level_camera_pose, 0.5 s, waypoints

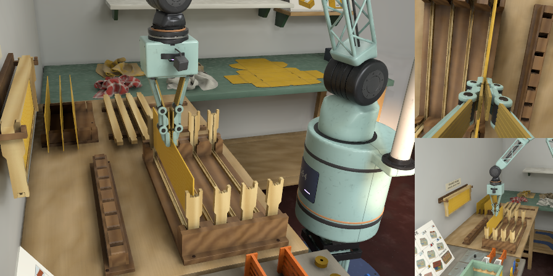R -77 434 928, 1 100 0, -95 1 -31, 2. Base. Camera 621, 2 42 91, 100 -4 0
R481608482501600500405501469002 B500500500

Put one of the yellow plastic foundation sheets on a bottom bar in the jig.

R481618482501600500405500469000
